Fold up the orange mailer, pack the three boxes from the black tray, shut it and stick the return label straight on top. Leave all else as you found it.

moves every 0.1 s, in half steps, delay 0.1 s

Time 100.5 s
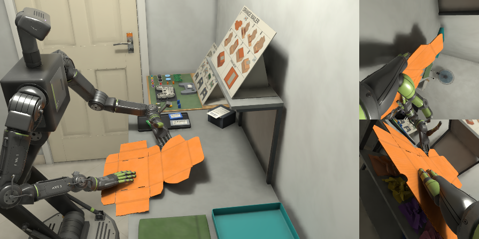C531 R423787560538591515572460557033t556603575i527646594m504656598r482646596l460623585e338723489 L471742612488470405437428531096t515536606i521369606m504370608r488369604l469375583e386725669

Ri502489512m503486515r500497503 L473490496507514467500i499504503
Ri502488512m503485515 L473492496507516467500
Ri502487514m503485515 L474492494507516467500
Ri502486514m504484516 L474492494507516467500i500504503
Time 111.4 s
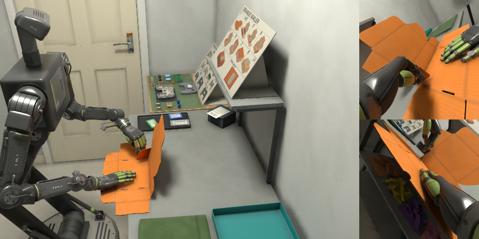C531 R423786561537591516572461557029t553604574i527644597m505653602r483645597l460623585e339723488 L444761602529592472434540564000t514432613i522455622m504458621r488453622l472451609e349735664

Rt501498503 L519506474503464505500t502509505i499500500m500496502e489510431
Rt502498503 L523508475503464505500t502513507i499499500m500495502e495506431
Rt501498503 L523510478503464505500t502518509i499497501m500494503e499504429
Rt500498503 L525510479503462503500e499502432
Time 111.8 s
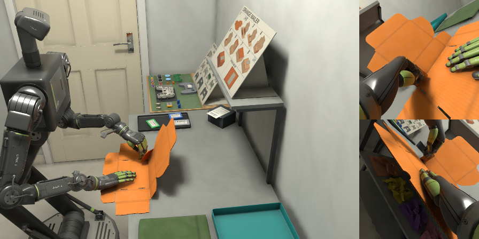C531 R423786561537591516572461557029t553604574i527643597m505653602r483645597l460623585e339723488 L448763597531593483418536544000t514432613i521453623m504458621r488453622l472451609e346738647

Rt499499503m501495505 L525510482502464501500e500498438
Rt500499503 L517508488500478500500e500496459
L505500497e499498489
Rt498499503 L481480498500506497500e493502531
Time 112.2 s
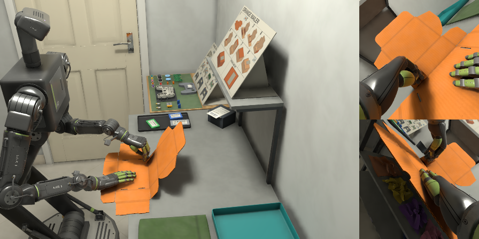C531 R423786561537591516572461557028t553605574i527644597m505653602r483645597l460623585e339723488 L452764593533594491409535523000t514433614i521452623m505458621r488453622l472451609e346738635

Ri502483514 L457458493499514494500e489502566
L446448497496514492500e486500579
Rm501495506 L443446503496512489500r500496500l500496500e484494583
L442448507496510489500t502516508e479490573
